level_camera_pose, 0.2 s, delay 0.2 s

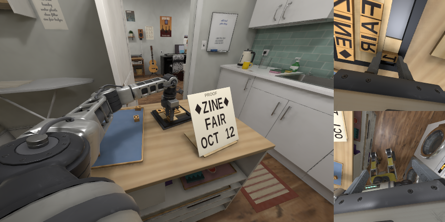R 299 -17 -21, 0 100 0, 71 0 -71, 110. L 16 367 535, 1 100 0, 47 0 -88, 39. Base. Head 45 32. Camera 413, 0 52 85, 100 0 0
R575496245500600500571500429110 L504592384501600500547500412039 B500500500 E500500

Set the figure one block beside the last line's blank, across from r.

L504593384501600500547500412033
